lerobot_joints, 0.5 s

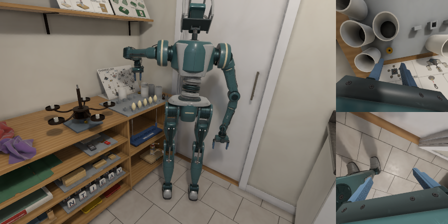R joints 1 27 -84 34 -155 9 60, 83 -329 482, 0 0 -100, 0 -100 0, 110. L joints 80 62 -94 69 -89 76 37, 499 479 963, 0 -1 -100, -50 87 0, 44. Torso joints 500. Base. Camera -1304 141 1421, 91 1 -41, 3 -100 5
{"right_j1.pos": 1.3, "right_j2.pos": 26.5, "right_j3.pos": -83.9, "right_j4.pos": 34.5, "right_j5.pos": -155.2, "right_j6.pos": 9.2, "right_j7.pos": 59.8, "right_grip.pos": 100, "left_j1.pos": 79.8, "left_j2.pos": 62.3, "left_j3.pos": -94.4, "left_j4.pos": 68.8, "left_j5.pos": -89.2, "left_j6.pos": 75.9, "left_j7.pos": 36.6, "left_grip.pos": 40, "t1.pos": 500.2, "forward.pos": 0.0, "left.pos": 0.0, "turn_left.pos": 0.0}

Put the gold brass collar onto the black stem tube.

{"right_j1.pos": 1.3, "right_j2.pos": 26.4, "right_j3.pos": -84.0, "right_j4.pos": 34.2, "right_j5.pos": -155.1, "right_j6.pos": 9.0, "right_j7.pos": 59.7, "right_grip.pos": 100, "left_j1.pos": 70.9, "left_j2.pos": 54.7, "left_j3.pos": -97.4, "left_j4.pos": 59.3, "left_j5.pos": -87.4, "left_j6.pos": 64.2, "left_j7.pos": 11.6, "left_grip.pos": 40, "t1.pos": 500.4, "forward.pos": 0.0, "left.pos": 0.0, "turn_left.pos": 0.0}
